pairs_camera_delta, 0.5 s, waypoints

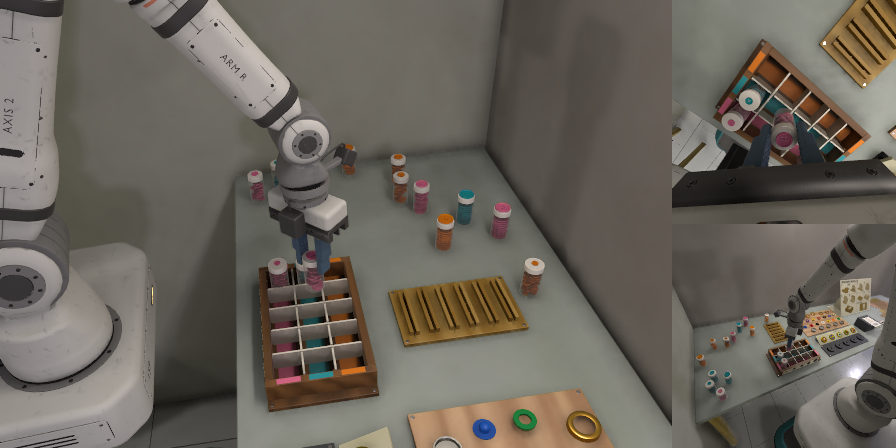R -35 55 894, 6 78 62, 80 34 -50, 30. Base. Camera 704, -5 -79 -61

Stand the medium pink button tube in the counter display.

position x=-50 y=+39 z=-23 rotation rx=-0.2 ry=-0.2 rz=+0.3 grip=-5 | base forward=+0 left=+0 turn_left=+0.0
